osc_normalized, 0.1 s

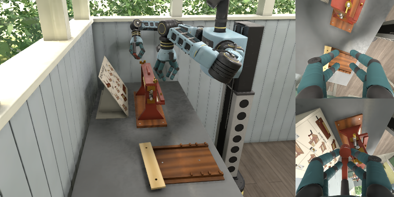R 499 -285 270, -1 53 -85, -97 19 13, 17, tips 18 -15 130, 19 18 130, -19 14 130, -19 -13 130. L 385 257 322, 0 0 -100, -94 -35 0, 24, tips 19 20 131, 19 -21 131, -19 -20 131, -19 20 131. Base. Camera 552 1272 705, -7 -90 -44, -100 8 0

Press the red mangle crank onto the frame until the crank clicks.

[-0.015, 0.000, -0.027, 0.063, 0.112, -0.140, 0.96, 0.000, 0.000, 0.000, 0.000, 0.000, 0.000, 0.000, 0.000, 0.000, 0.000, 0.000, 0.000, 0.000, 0.000, 0.000, 0.000, 0.000, 0.000, 0.57, 0.000, 0.000, 0.000, 0.000, 0.000, 0.000, 0.000, 0.000, 0.000, 0.000, 0.000, 0.000, 0.000, 0.000, 0.000]
